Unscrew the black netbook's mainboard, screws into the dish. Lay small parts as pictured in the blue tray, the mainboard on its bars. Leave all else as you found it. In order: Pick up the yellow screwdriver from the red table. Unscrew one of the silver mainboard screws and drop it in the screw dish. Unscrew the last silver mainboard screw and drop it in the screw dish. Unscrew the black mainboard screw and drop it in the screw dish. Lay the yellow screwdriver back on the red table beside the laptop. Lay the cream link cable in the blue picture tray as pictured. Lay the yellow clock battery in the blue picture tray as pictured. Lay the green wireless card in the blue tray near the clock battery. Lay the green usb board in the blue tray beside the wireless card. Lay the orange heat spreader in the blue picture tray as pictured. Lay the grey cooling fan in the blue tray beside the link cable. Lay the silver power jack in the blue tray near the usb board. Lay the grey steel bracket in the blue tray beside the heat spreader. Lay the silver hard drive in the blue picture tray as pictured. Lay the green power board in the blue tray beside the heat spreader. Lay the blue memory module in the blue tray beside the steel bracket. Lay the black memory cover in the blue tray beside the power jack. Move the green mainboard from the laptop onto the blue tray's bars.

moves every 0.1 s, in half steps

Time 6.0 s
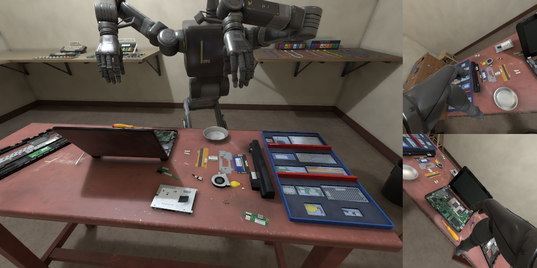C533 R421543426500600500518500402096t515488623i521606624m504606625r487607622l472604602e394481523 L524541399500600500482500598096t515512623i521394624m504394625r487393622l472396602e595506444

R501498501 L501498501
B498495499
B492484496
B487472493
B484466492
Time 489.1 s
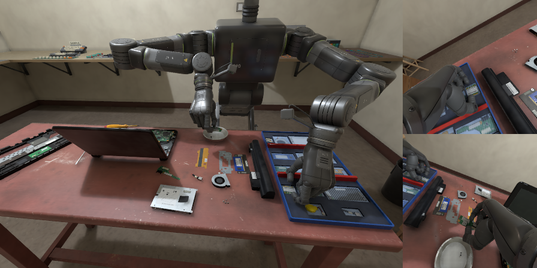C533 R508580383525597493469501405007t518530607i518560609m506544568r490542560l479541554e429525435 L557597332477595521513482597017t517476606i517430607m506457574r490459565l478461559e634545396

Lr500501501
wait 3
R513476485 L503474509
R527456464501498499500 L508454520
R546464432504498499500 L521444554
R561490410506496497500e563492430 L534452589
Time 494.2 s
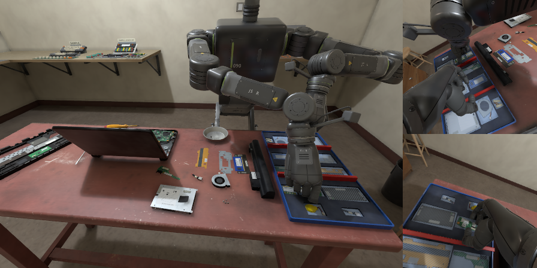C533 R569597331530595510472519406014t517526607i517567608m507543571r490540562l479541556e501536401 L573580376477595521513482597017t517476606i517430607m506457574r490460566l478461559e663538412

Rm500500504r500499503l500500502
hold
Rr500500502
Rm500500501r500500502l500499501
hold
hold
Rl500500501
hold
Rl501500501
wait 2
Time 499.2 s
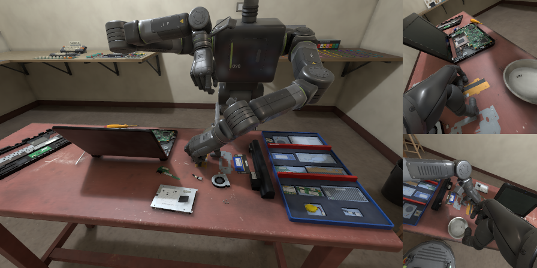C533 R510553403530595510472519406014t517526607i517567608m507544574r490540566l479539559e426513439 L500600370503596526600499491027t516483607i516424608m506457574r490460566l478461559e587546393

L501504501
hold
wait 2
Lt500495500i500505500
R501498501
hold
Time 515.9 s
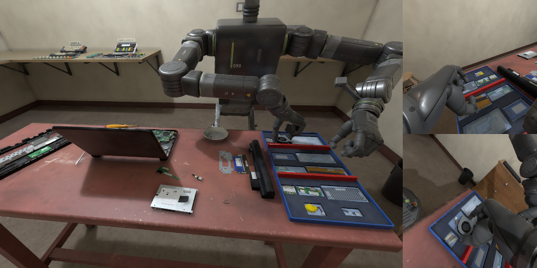C533 R574593387502600500598498519029t515513624i515569625m506545564r490541558l478542552e477542404 L591580348447584487519527594022t516479606i517427607m506457574r490460566l479461559e678534430

R499502501
hold
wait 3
Rt500504500i500496499
Rt499500500i500499500
Rt500499500i500501500
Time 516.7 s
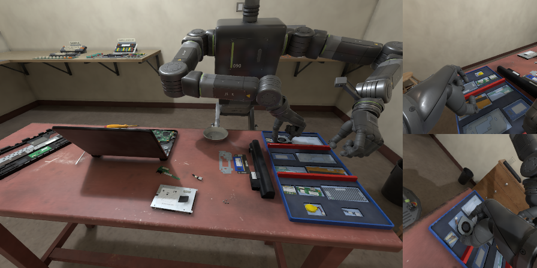C533 R574594387502600500598498519030t515511625i515570625m506545564r490541558l478542552e477542404 L591580348447584487519527594022t516479606i517427607m506457574r490460566l479461559e678534430

Rt500498500i500502500
Rt500498500i500503500
Rt500497500i500503500
Rt500496500i500510500m500499504r500500502l500499502
Rt500499500m500500506r500499504l500500503
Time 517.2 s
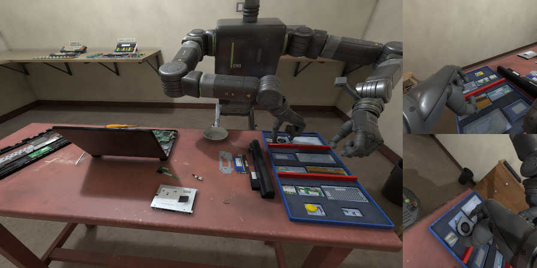C533 R574593387502600500598498519037t515508625i515577626m506544566r490541559l478541553e477542404 L591580348447584487519527594022t516479606i517427607m506457574r490460566l479461559e678534430

Rt500502500m500500506l500498505
Rt500504500m500500506l500499503
Rt500504500r500500502
Rm500499503r500500502l501500502
hold
Rr500500502
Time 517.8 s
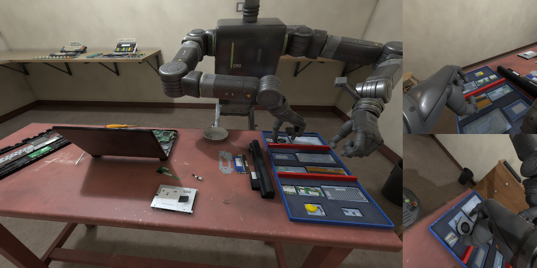C533 R574593387502600500598498519035t515512625i515581625m506543574r490540564l479540559e477542404 L591580348447584487519527594022t516479606i517427607m506457574r490460566l479461559e678534430

Rr500500502
Rr500500502l500499501
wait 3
R493478504 L479476501501502499500t500495500i500505500
R481460506497502500500 L453458500503504494500
R451454513497504500500 L417466496503508492500t501496500
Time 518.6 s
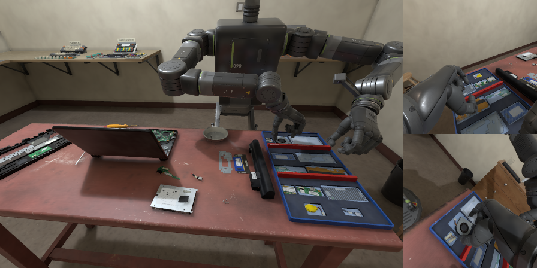C533 R573590388502600500598498518035t515512625i515581625m506543574r490540566l478539560e475540404 L587576348448584489521526594017t516476606i517430607m506457574r490460566l479461559e676533428

R417462520500506500500e421476521 L391494495506510489500t501498500i501505500
R393472526501506499500e400482536 L377514495507510488500e424516410
R387482529500506500500e397488548 L376518496507508488500t500498500e417514414
R387486532500506500500e399492559 L378520496506508489500t500497500i500501500e408514419
R387488532501506501500e403490566 L378520496506510489500t500501500i500501500e399512425
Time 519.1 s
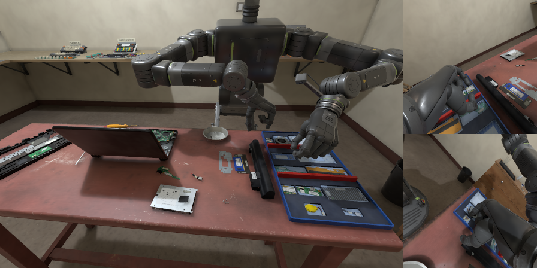C533 R548584394502600499599498513035t515512625i515581625m506543574r490540566l478539560e451536415 L557579346456590498531517594011t517472606i518435607m506457574r490460566l479461559e657537407

R386488530501506501500e407490573 L380520495506510489500t500499499i500503499m500500498r500500499l500500499e393508433
R387488529501506501500e412490582 L378520496505510487500t500501500i499500500m500499500r500500501l500500501e386506440
R389488527500506500500e419490589 L378520496505508487500t500497499i500502499m500500499r500500499l500500499e380504448
R393488529500506500500e428488590 L378520496505508487500t500499501i500499501m500500501r500500501l500500501e373500458
R409490525501504501500e445490579 L378520496505508487500e368500467
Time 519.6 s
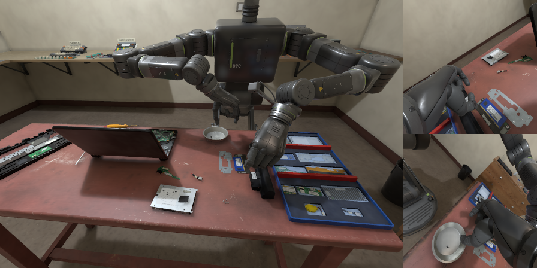C533 R519581401502600498600498507035t515512625i515581625m506543574r490540566l478539560e428533436 L527585345466594507540508591009t517471606i518437607m507457573r490460565l479461559e628538392

R433492519e464492558 L381520496505510487500e365500479
R464496509e482494531 L383524495505510487500i500499500e362502490
L391530495503508489500e367504501
L421538497502506493500e398512511
R504498502 L458542499502504496500
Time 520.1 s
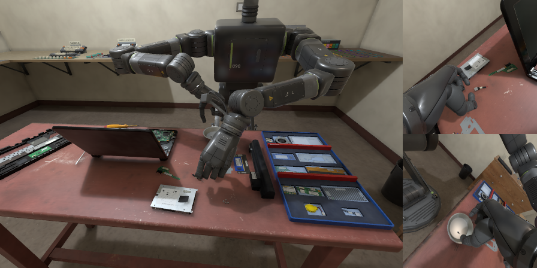C533 R510580403502600499600498506035t515512625i515581625m506543574r490540566l478539560e423532444 L499593344477596513548499588010t517471607i518435608m507457574r490460566l479461560e595539390

L489530500
hold
hold
hold
hold
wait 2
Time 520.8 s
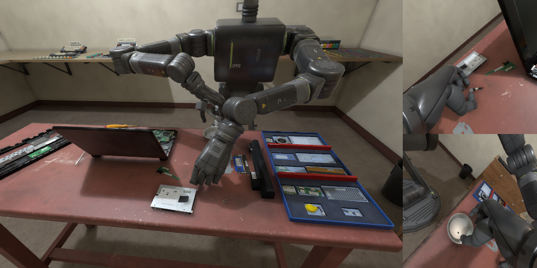C533 R510580403502600499600498506035t515512625i515581625m506543574r490540566l478539560e423532444 L497597344478596514548499588010t517471607i518435608m507457574r490460566l479461560e592541391

R504498502 L506498500
hold
hold
hold
L500506503
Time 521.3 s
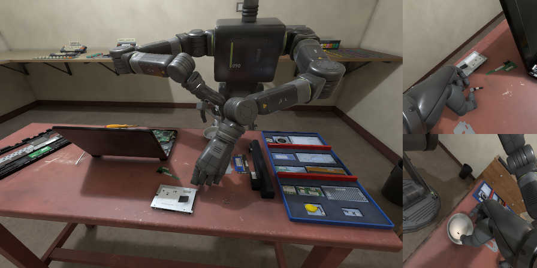C533 R510580403502600499600498506035t515512625i515581625m506543574r490540566l478539560e424532444 L498597344478596514548499588010t517471607i518435608m507457574r490460566l479461560e592541391

L498514504499500499500
L501516504
L503510503
L501504501
L501500501
hold
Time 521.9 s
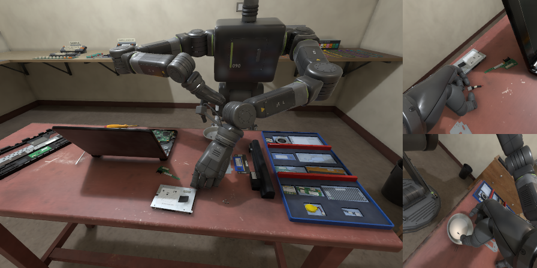C533 R510580403502600499600498506035t515512625i515581625m506543574r490540566l478539560e424532444 L497601344478597513548499588010t517471606i518435608m507457574r490460566l479461560e592543392

hold
L501500501
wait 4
Lt500495500i500505500
hold
hold
Li501505500
Li501505500
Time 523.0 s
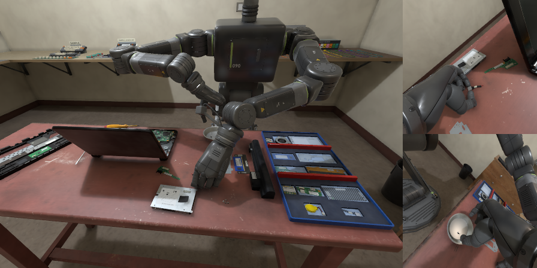C533 R510580403502600499600498506035t515512625i515581625m506543574r490540566l478539560e424532444 L497601344478597513548499588003t518466606i518440608m507457574r490460566l479461560e591543392

Lt500498500
Lt500497500i500505500
Lt500501500i499500500
Lt500499499i500502499m500500499r500500499l500500499
Lt501498498i501503498m500500497r500500497l501500497
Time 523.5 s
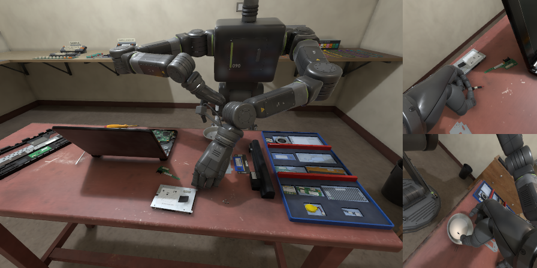C533 R510580403502600499600498506035t515512625i515581625m506543574r490540566l478539560e424532444 L497601344478597513548499588000t518466606i519444608m507457574r490460566l479461560e591543392

Lt501497498i501504498
Lt500497499m500500497r500500497
Lt500497499m500500497r500500497l501500497
Lm500500497
Lm500500497r500500497
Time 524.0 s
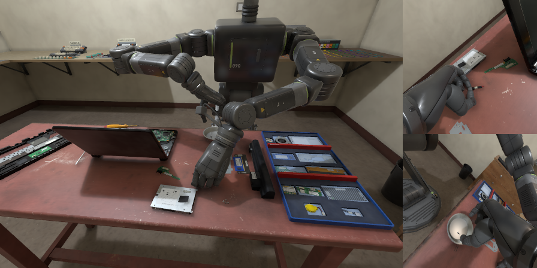C533 R510580403502600499600498506035t515512625i515581625m506543574r490540566l478539560e424532444 L497601344478597513548499588000t518465606i519445607m507457569r490460561l479461555e591543392

L501496501m500500497r500500497l500499498
L501488501
L504480502i500503499m500499498r500499498
L510470499500498500500t500499500
L523466495500496500500i500502499m500500501r499498500
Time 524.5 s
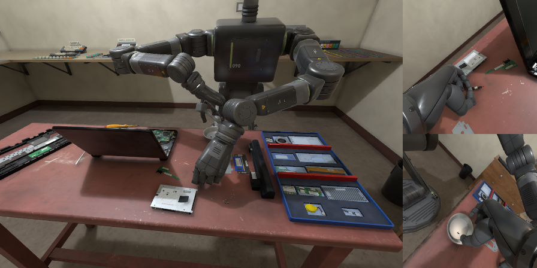C533 R510580403502600499600498506035t515512625i515581625m506543574r490540566l478539560e424532444 L498598344478597513548499588000t518465606i519445608m507456566r491459559l479460553e593541391

L556466483499494501500r499499501l500500501
L590472473497492503500m500500502
L617480464497490503500e598488493
L623486464497490503500e600486499
L626490462499488501500
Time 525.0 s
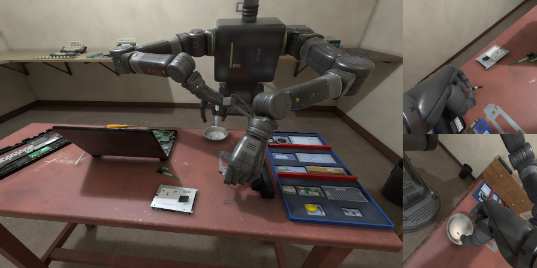C533 R510580403502600499600498506035t515512625i515581625m506543574r490540566l478539560e424532444 L520592337476597509541502591000t518466606i519445608m507456567r490459560l479460554e613538389

L626492462497488500500
L626490462496490501500
L626490462496490501500e584494523
L626492462497488503500e577490524
L626492462497488500500
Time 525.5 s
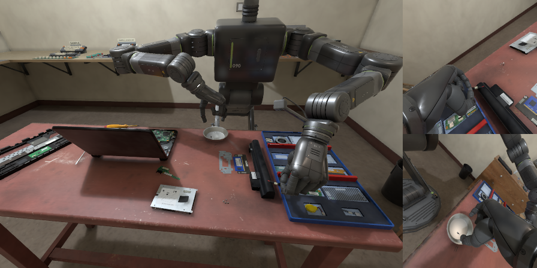C533 R510580403502600499600498506035t515512625i515581625m506543574r490540566l478539560e423532444 L552590326474596504531505595000t518466606i519445608m507456567r490459560l479460554e636537394

L626492462497490500500
L626490462496490501500
L624494463496488501500
L617500464496488501500e543496525
L587518473497492500500
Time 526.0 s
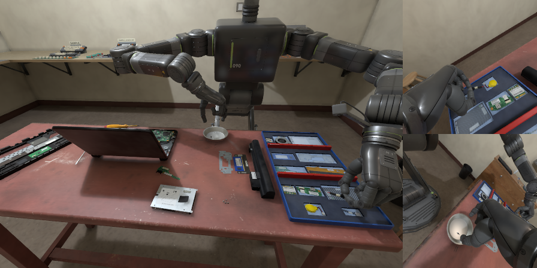C533 R511580403502600499600498506035t515512625i515581625m506543574r490540566l478539560e423532444 L584589316473596498522508597000t518466606i519445608m507456567r490459560l479460554e651536402

L551532485497496500500
L520530495500498500500
hold
L499498501
hold
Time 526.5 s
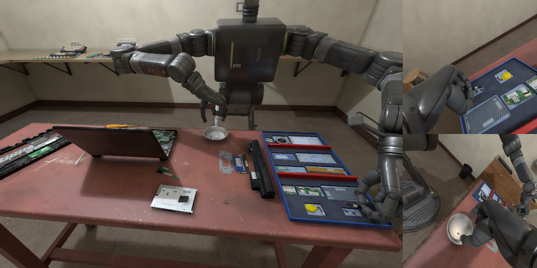C533 R511580403502600499600498506035t515512625i515581625m506543574r490540566l478539560e423532444 L590594314473596497520509598000t518466606i519445608m507456567r490459560l479460554e652538403

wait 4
L497498503
hold
hold
hold
L497500500497502500500
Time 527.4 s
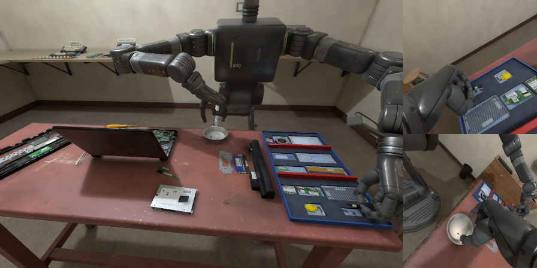C533 R511580403502600499600498506035t515512625i515581625m506543574r490540566l478539560e423532444 L590594314473596497520509598000t518466606i519445608m507456567r490459560l479460554e652538403

L496502498497506500500
L497508500
L499510501
L500510503
L500506503
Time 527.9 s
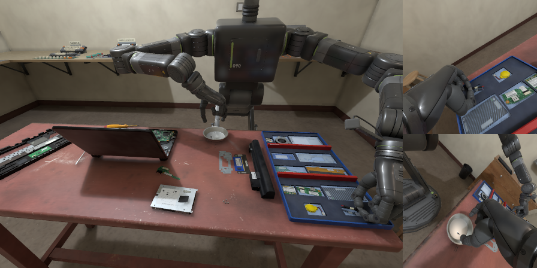C533 R510580403502600499600498506035t515512625i515581625m506543574r490540566l478539560e423532444 L589597313473596497522510597000t518466606i519445608m507456567r490459560l479460554e651539403

hold
L500500503
hold
L501498501
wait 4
Lt499500500i500501500
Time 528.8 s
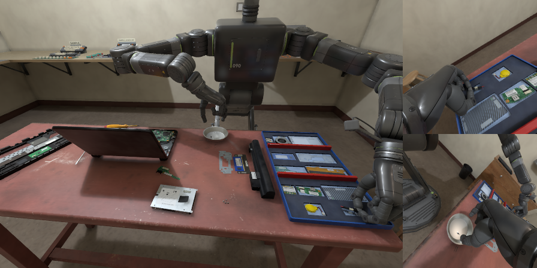C533 R511580403502600499600498506035t515512625i515581625m506543574r490540566l478539560e423532444 L589597313473596497522510597000t518466606i519445608m507456567r490459560l479460554e651540403

Lt500501500i500499500
Lt500502500i500498500
Lt501503500i500497500
Lt500503500i499497500
Lt500501500i499496500m500501503r500500502l500500502
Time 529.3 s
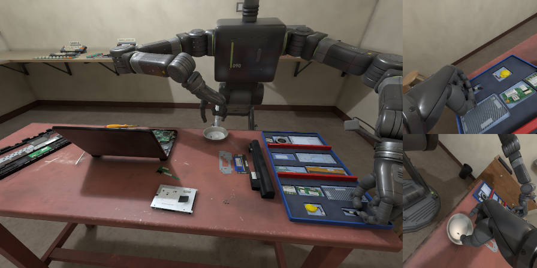C533 R511580403502600499600498506035t515512625i515581625m506543574r490540566l478539560e423532444 L589597313473596497522510597005t518469606i518441608m507456568r490459560l479460554e651540403

Lt500499500m500501505r500502503l500501504
Lm500500502r500502503
Lm500500502r500501503l501501503
Lm500500502
Lr500500502
Lm499500502r500500502l500500501
hold
Lr500499501
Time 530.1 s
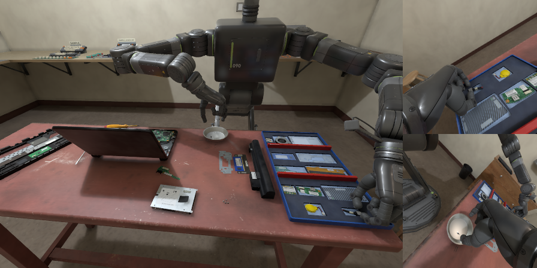C533 R511580403502600499600498506035t515512625i515581625m506543574r490540566l478539560e423532444 L589597313473596497522510597005t518468606i518439608m506457573r490460566l478461560e651540403

hold
hold
L500480503
L500462503
L500448500
L499448501
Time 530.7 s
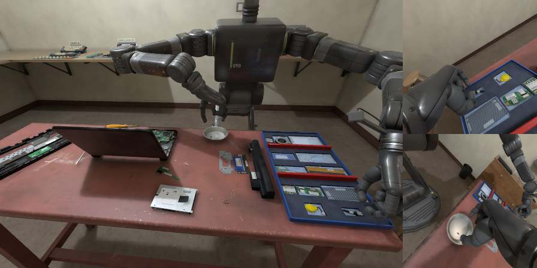C533 R511580403502600499600498506035t515512625i515581625m506543574r490540566l478539560e423532444 L589590313473596496522510597005t518468606i518439608m506457573r490460566l478461560e652537403

L499464501
L500486503
hold
hold
Lt503498501i500497501m500500502
Lt523487502i498481509m500500514r500501507l501500501
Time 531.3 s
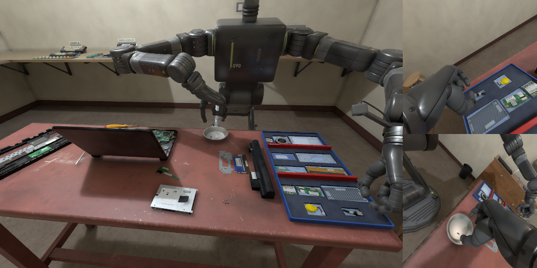C533 R511580403502600499600498506035t515512625i515581625m506543574r490540566l478539560e423532444 L589587313473596497522510597005t519467607i518437609m506457575r490460566l478461560e653536403

Lt541470495i501447507m498472546r499493532l500499516
Lt544454482i505430494m497419545r494453553l492478540
Lt524447470i507443484m499398518r493408535l481438538
Lt501454470i508471484m501419488r494407504l480419510
Lt488470479i505491492l485439490
